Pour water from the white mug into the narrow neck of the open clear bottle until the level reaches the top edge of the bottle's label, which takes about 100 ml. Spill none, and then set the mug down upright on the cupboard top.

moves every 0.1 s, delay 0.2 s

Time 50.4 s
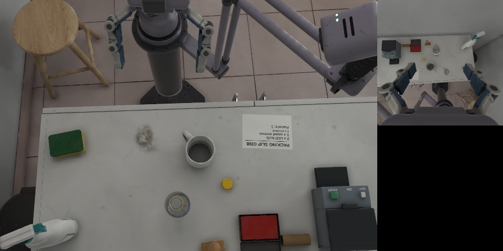C575 R493618302496580440400498504106

hold
R500501499500502499500
R501504497500504497500
R502508494501508492500
R503512491502514488500
R504517488503521483500
R505523485503527478500
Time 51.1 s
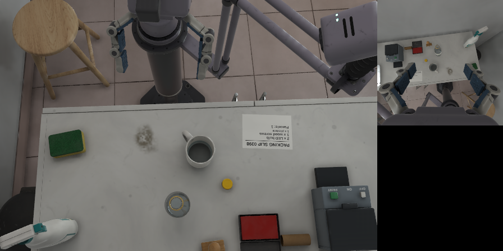C575 R494621300497581441401506513106

R506527483504531475500
R506531482505535473500
R505533482506537472500
R505533483506538472500
R504533485507538473500
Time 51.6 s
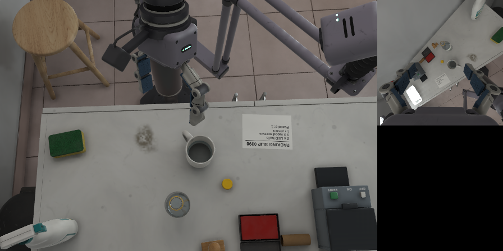C575 R497635292502585448435541564106

R504534486507538474500
R504535488508538474500
R504535489509539474500
R503534491510539474500
R502534492510539475500
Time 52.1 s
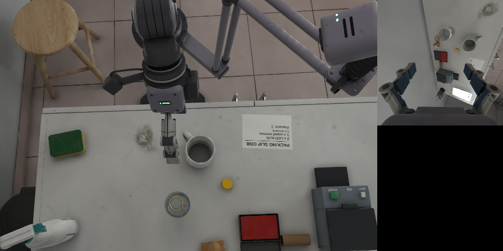C575 R499654284512589455516543589106

R502534494511539476500
R502534496512539476500
R502533497513539476500
R502533499513539476500
R502532501514539477500
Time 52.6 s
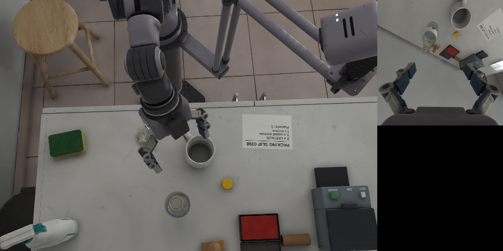C575 R500673280523589462584502554106

R501532502515538477500
R502531504516538478500
R502530506517538478500
R502529507518538478500
R502527509519537478500
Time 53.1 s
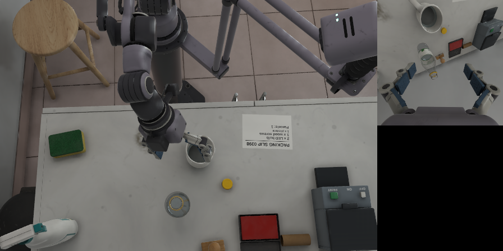C575 R501690282535587466588457481106

R503526511520537478500
R503525512521537478500
R503524513522536478500
R503522515523535478500
R504519516522533479500
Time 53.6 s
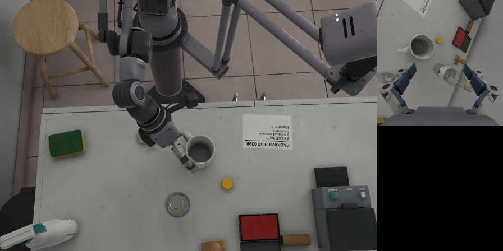C575 R503705287548582469530451418106

R504517516521531481500
R504513514519526484500
R503510512516520487500
R502507509512514490500
R502504506507509494500
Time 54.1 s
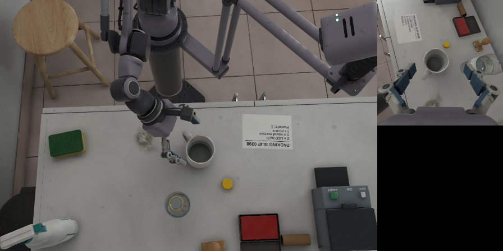C575 R505714295558575469467488407106

R501502503504504497500
hold
hold
R500500499
R501504498
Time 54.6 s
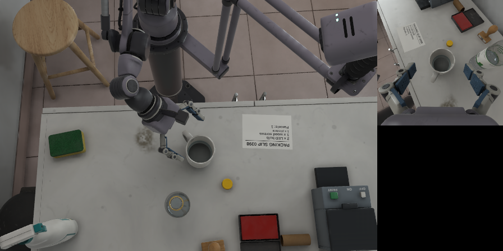C575 R506715298561573470455500410106

R503511497
R506520495
R508527494
R508530494
R507529495
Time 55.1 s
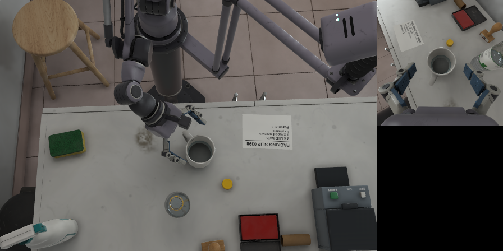C575 R507722296561573470456500410106

R506524496
R504518497
R503512499
R502507500
R501504500
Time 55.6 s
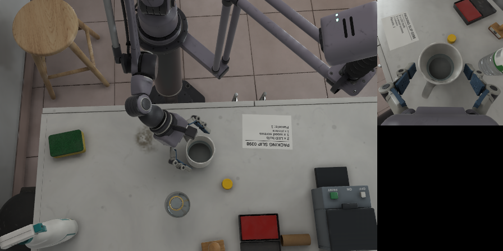C575 R511735293561573470456500410106

hold
hold
hold
R500500500500500500460
R500500500500500500460
R500500500500500500460
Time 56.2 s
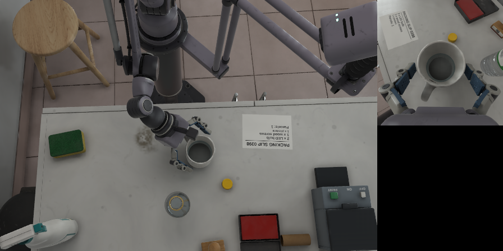C575 R511736293561573470456500410106

R500500500500500500460
R500500500500500500460
R500500500500500500490
R500500500500500500490
R500500500500500500490
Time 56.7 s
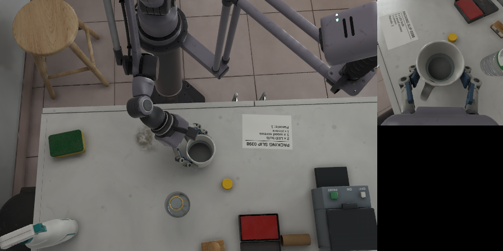C575 R511736293561573470456500410076

hold
hold
hold
hold
R499496499
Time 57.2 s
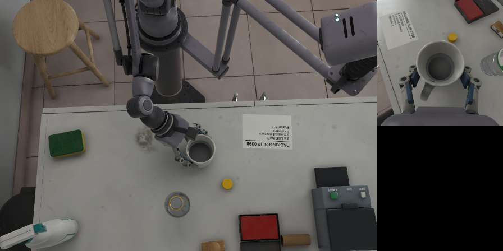C575 R511736293561573470456500410076

R497491498
R492484494
R486479490
R476475486
R468473483500498500500
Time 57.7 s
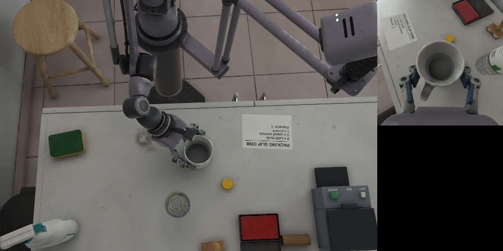C575 R509731292561573470456500410076

R463473482500497499500
R462473482499496499500
R462473483499495501500
R463473482498493503500
R469472480495493506500
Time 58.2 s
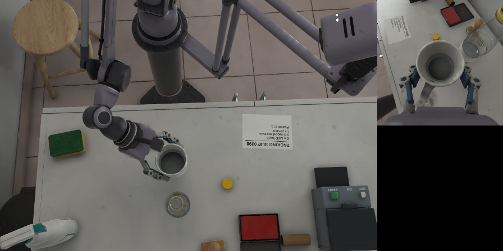C575 R490717282563573473461500408076

R476472479493493510500
R485476479491494512500
R492479478490495512500
R497481477489496512500
R499482476489496512500
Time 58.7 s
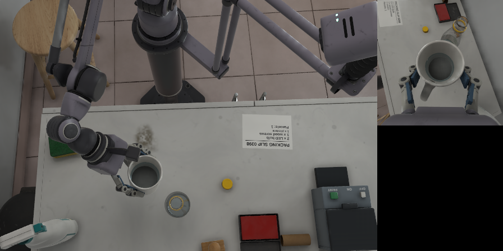C575 R477703271554580472474484405076

R501484475489497512500
R503485474489497512500
R505487473489497512500
R506488472489498511500
R506490473489499510500
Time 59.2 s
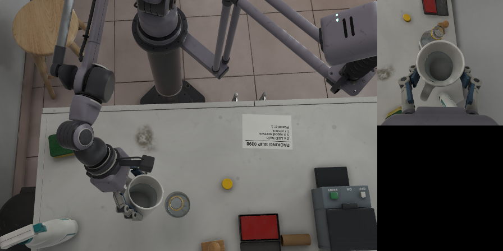C575 R477695258537583459487461409076

R506493476490499510500
R507496482491499509500
R507499488493500506500
R507501496496500503500
R506501501498500502500
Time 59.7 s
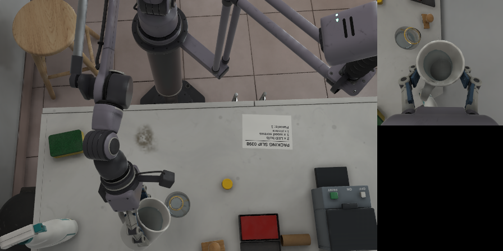C575 R481691245523580445498444418076

R503500502
R501499501
hold
hold
hold
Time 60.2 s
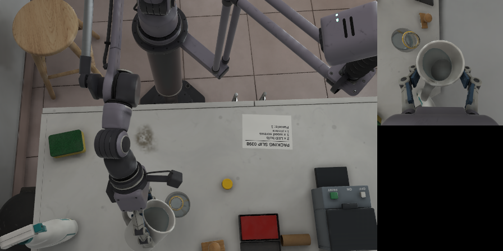C575 R483692245521579442499441419076

hold
hold
hold
hold
hold
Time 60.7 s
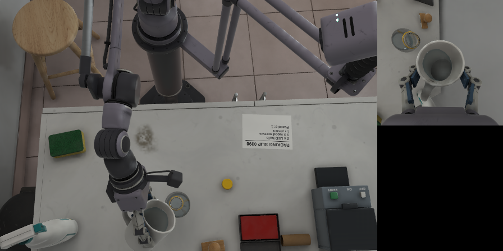C575 R483692245521579443499441419076

hold
hold
R501498501499500501500
R504497503
R507496505497500503500
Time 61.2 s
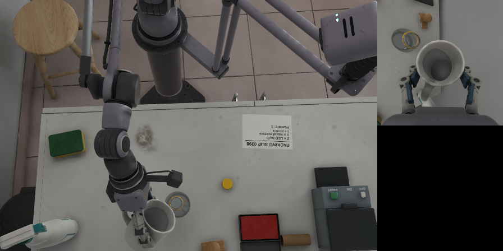C575 R483692245521579442499441419076

R508496505495500505500
R507497505494500506500
R505498504494500506500
R503498502495500505500
R501497501495500505500
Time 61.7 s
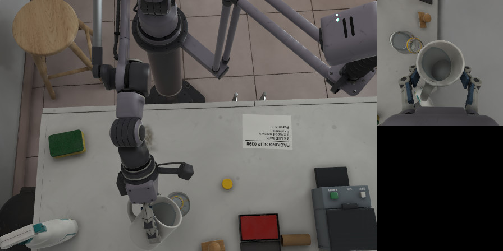C575 R487691247515576437504435424076

R500497501495500506500
R500498500494500506500
R500498500496500504500
R500498500498500502500
R500498500499500502500
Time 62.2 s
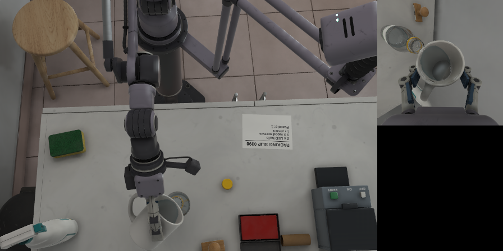C575 R487690247507570429510429430076

R500499500498500501500
R500499501498500501500
hold
hold
R500498500499500501500
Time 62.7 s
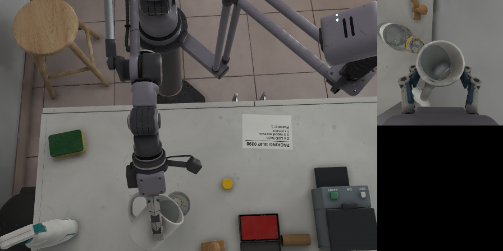C575 R487690248506569427512427432076

hold
R500499501499500501500
R500499501499500501500
R501499500499500501500
R501499500499500501500
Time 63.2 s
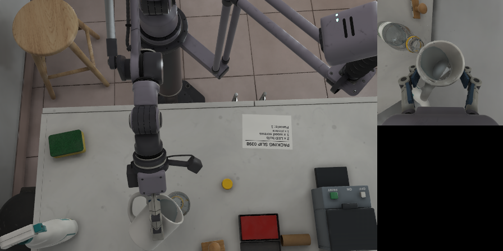C575 R487690248505568427513427433076

hold
R500498501499500501500
hold
R500499500499500501500
R500499500499500501500
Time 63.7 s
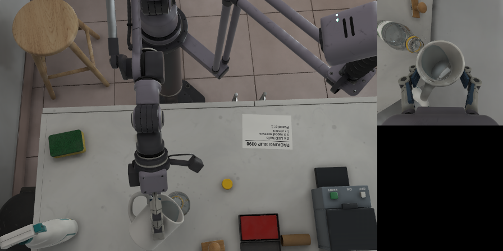C575 R487689248503567426514426434076

R500498500498500502500
hold
R500499501499500501500
R500499501499500501500
hold
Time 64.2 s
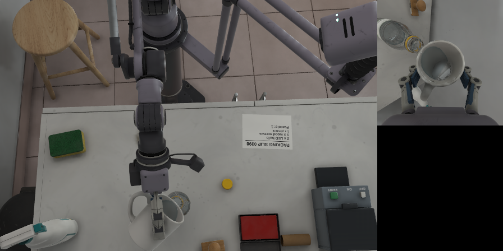C575 R487689248502565424516425436076

R500499500499500501500
hold
R501498501498500502500
hold
R500499501499500501500
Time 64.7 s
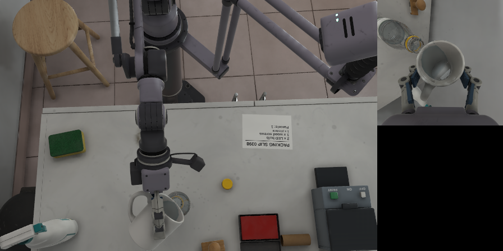C575 R487689248501564423517424437076

R500499500499500501500
hold
R501498501499500501500
R501498501498500502500
hold
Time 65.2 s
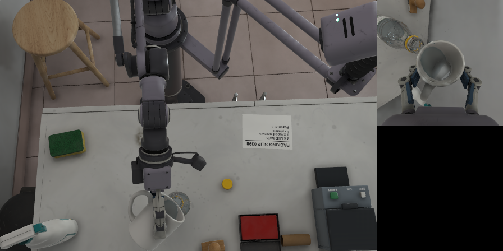C575 R488689248500563422518424438076

R500499500499500501500
R500499500499500501500
R500498501498500501500
R500498501498500502500
hold
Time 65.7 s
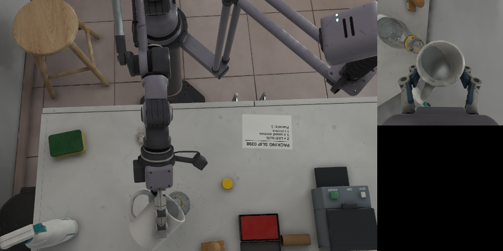C575 R488688248498561421520423440076

R501499500499500501500
R500499500499500501500
R500499501499500502500
R500499501498499502500
R501499501
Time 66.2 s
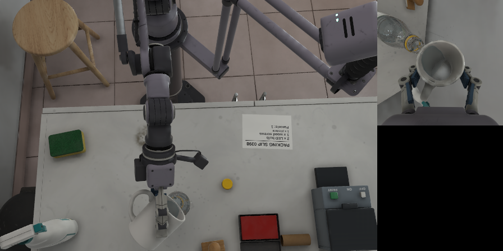C575 R488688248497559419522422442076

R501498500499500501500
R501498500499500501500
R500499500498500502500
R500499501
R501499501499500501500
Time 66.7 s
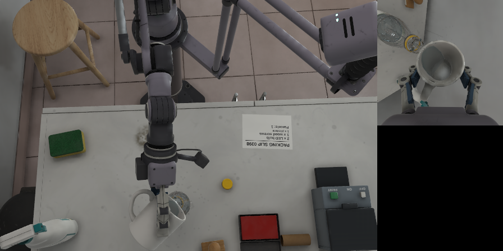C575 R488688248496557418524421444076

R500499501499500501500
R500499500498500502500
hold
R501498501499500501500
R500498501499500501500
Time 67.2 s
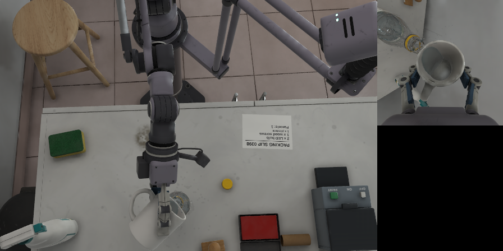C575 R488688249494555417527420446076

hold
R500499500499500501500
R501499501498500502500
hold
hold
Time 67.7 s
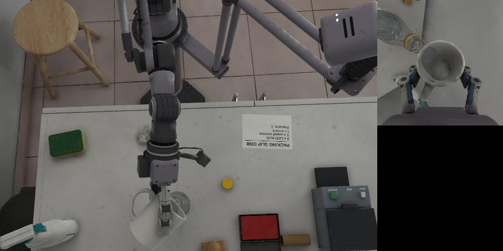C575 R488687249493553416528420447076

R500500500502500498500
R499501499505500495500
R498503498508500492500
R497503498509500490500
R498501499506500493500
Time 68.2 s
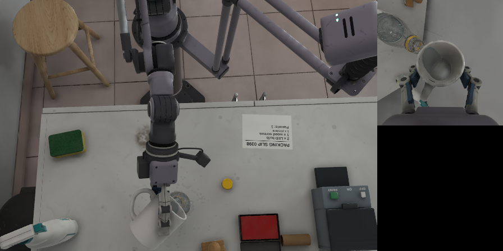C575 R489688249496557418524421444076

R499500500
hold
hold
hold
hold
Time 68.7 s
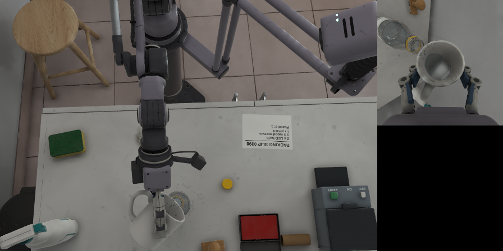C575 R488689248501563423518424438076

hold
hold
hold
hold
hold
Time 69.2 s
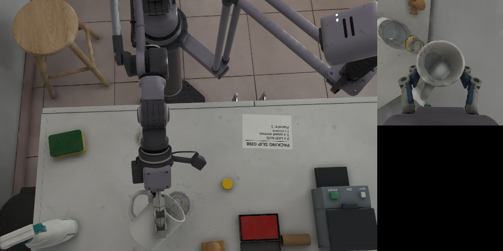C575 R488689248501563423518424438076

hold
hold
hold
hold
hold
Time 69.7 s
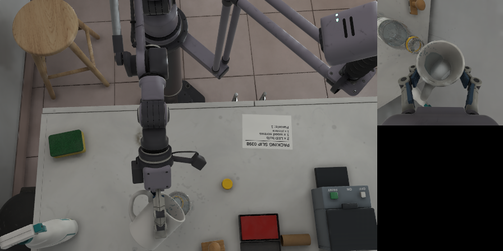C575 R488689248501563423518424438076

hold
hold
hold
hold
hold
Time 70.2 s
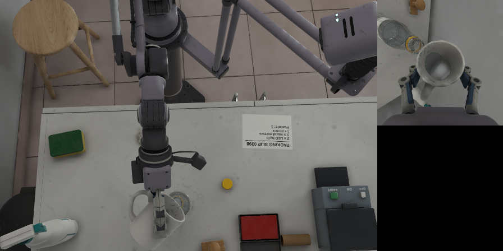C575 R488689248501563423518424438076

hold
hold
hold
hold
hold
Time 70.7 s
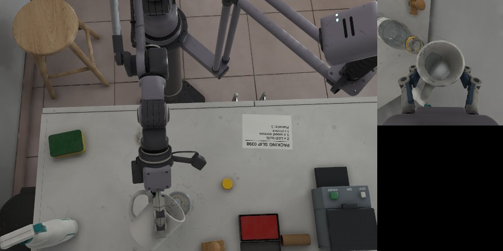C575 R488689248501563423518424438076

hold
hold
hold
hold
hold
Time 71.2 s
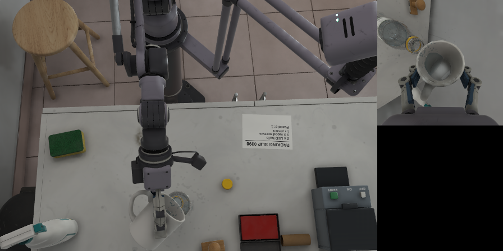C575 R488689248501563423518424438076

hold
hold
hold
hold
hold
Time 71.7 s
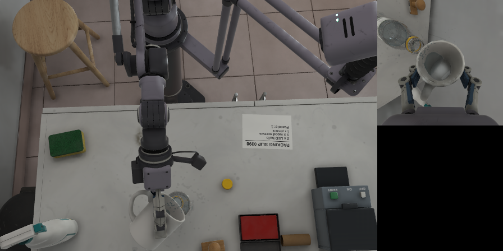C575 R488689248501563423518424438076

hold
hold
hold
hold
hold
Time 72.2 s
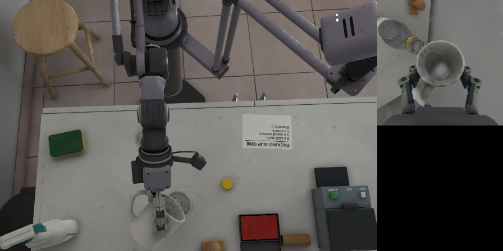C575 R488689248501563423518424438076

hold
hold
hold
hold
hold
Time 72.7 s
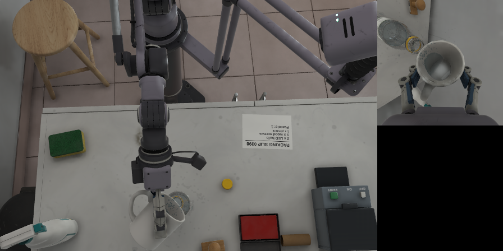C575 R488689248501563423518424438076

hold
R499500500503500497500
R498501500506500494500
R496501501508500491500
R495501504511501489500
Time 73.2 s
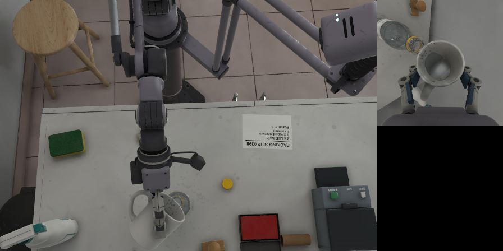C575 R488689248503566425516425435076

R495501507512501488500
R495501510512500487500
R494502513512501487500
R493504515512502487500
R493506517512502487500
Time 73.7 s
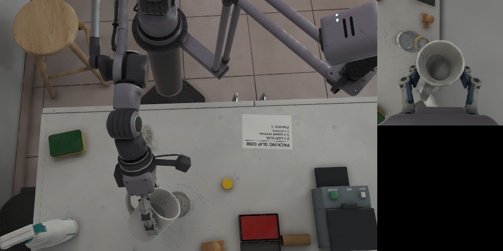C575 R485690252518578440500439421076

R494507519511502487500
R496510521511503488500
R497512522512504488500
R499515522511504487500
R501518522511505487500
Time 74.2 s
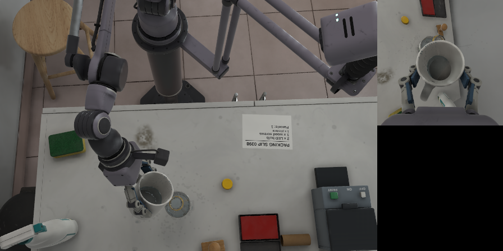C575 R482694262536583457484460410076

R506521522511506487500
R511524523510506487500
R518527524509506487500
R524529523509506487500
R529529523507506489500
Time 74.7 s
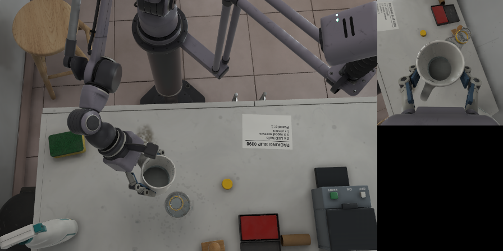C575 R485706274553579468467484407076

R532529522505505492500
R533529522503504496500
R532527521502503499500
R526525519501502500500
R520524516
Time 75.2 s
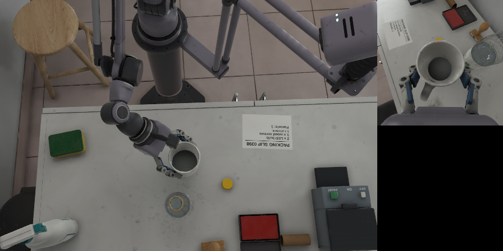C575 R502722286561573470457499410076

R514521512
R509518508
R504513504
R501508502
hold
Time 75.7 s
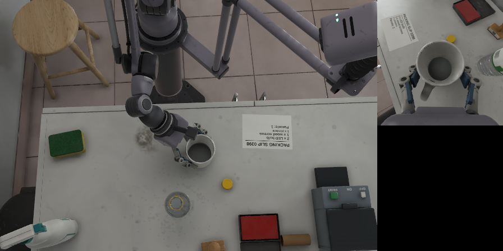C575 R511734293561573469455500411076

R499501500
hold
R500499500
hold
R500499500500500500530
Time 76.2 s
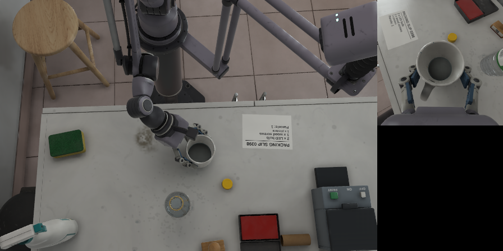C575 R511736293561573470456500410076

R500500500
hold
hold
hold
R499497500
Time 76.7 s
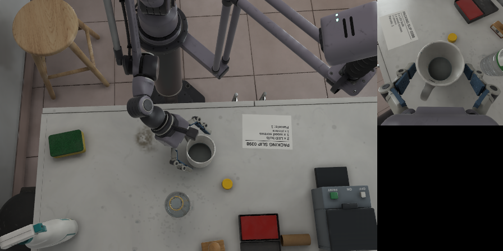C575 R511736293561573470456500410106

R498493501
R496486502
R493477503
R490469505
R487464507
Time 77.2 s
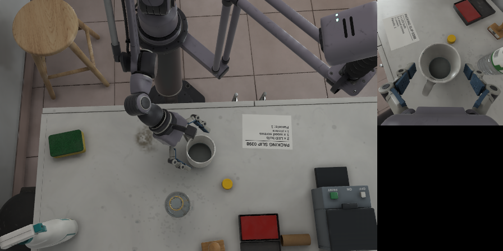C575 R510731294561573470456500410106

R486462508
R486463507
R488471506
R492480504
R496489502
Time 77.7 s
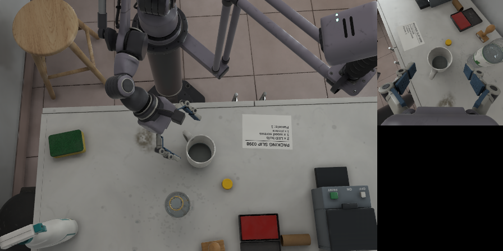C575 R503712298561574470456500410106

hold
hold
hold
hold
hold
